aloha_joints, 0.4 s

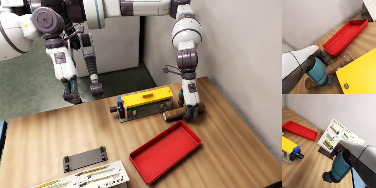R joints 132 28 -77 118 64 -99 83, 665 58 203, 1 0 -100, 100 6 1, 38, tips 22 18 153, 21 98 155, 8 55 92. L joints -35 101 65 102 72 -50 33, 754 529 29, 1 0 -100, -100 -5 -1, 37, tips 21 -27 153, 30 -85 154, 6 -85 155. Torso joints 289. Base. Camera 1180 175 717, -63 19 -75, 25 97 3
[-0.616, 1.756, 1.139, 1.787, 1.264, -0.877, 0.582, 0.31, 0.021, -0.027, 0.153, 0.030, -0.085, 0.154, 0.006, -0.085, 0.155, 2.296, 0.482, -1.338, 2.067, 1.126, -1.724, 1.440, 0.32, 0.022, 0.018, 0.153, 0.021, 0.098, 0.155, 0.008, 0.055, 0.092, 0.289, 0.000, 0.000, 0.000]

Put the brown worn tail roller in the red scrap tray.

[-0.588, 1.757, 1.147, 1.792, 1.280, -0.909, 0.579, 0.19, 0.023, -0.050, 0.148, 0.030, -0.069, 0.150, 0.006, -0.077, 0.152, 2.296, 0.483, -1.337, 2.070, 1.126, -1.725, 1.441, 0.32, 0.022, 0.018, 0.153, 0.021, 0.098, 0.155, 0.008, 0.055, 0.092, 0.289, 0.000, 0.000, 0.001]
